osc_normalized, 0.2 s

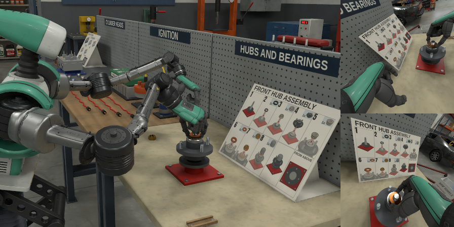R 603 -85 145, 17 28 -94, 89 -46 3, 19, tips 15 23 124, 15 69 125, 7 45 62, -10 43 56, -22 42 51. L 638 165 159, -20 -27 -94, -81 59 1, 40, tips 15 -9 125, 15 -84 125, 6 -44 75, -10 -40 66, -22 -39 60. Base. Camera 259 -1251 572, 21 94 -28, 98 -21 1

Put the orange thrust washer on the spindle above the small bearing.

[-0.002, 0.002, -0.001, 0.000, 0.000, 0.000, 0.90, -0.006, -0.030, 0.006, 0.001, 0.032, 0.006, 0.000, 0.000, 0.000, 0.000, 0.000, 0.000, 0.000, 0.000, 0.000, -0.016, 0.015, -0.008, 0.012, -0.007, 0.021, 0.17, 0.000, 0.000, 0.000, 0.000, 0.000, 0.000, 0.000, 0.000, 0.000, 0.000, 0.000, 0.000, 0.000, 0.000, 0.000, 0.000, 0.000, 0.000]
